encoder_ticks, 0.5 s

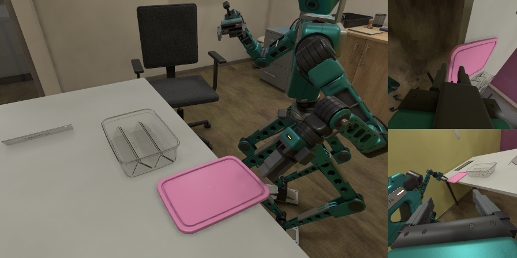R joints 38 27 -13 116 -66 81 -25, 363 -54 220, -18 97 -15, 97 16 -18, 94. L joints -45 15 88 133 68 -87 89, 135 559 35, 54 31 -78, 61 50 62, 30. Torso joints 20. Camera 162 1083 498, 26 -79 -55, -95 -31 -1
2477,2356,1903,3363,1302,2973,1760,94,1533,2220,3051,3565,2827,1053,3062,30,20

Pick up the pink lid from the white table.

2479,2356,1903,3363,1303,2973,1762,94,1598,2058,3111,3475,3002,1215,2706,30,18
